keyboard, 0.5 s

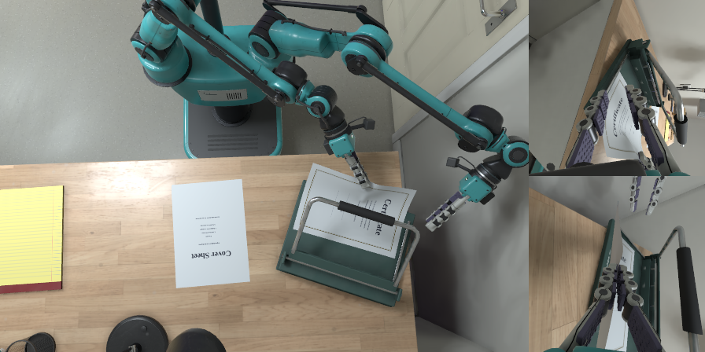R 267 1078 175, 50 49 -71, -21 -73 -65, 1. L 447 1071 66, -57 55 -61, -37 -84 -40, 30. Camera 2076, -1 98 17, 100 1 0

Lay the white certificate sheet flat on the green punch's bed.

R> a1 f2 s5 k1 x1
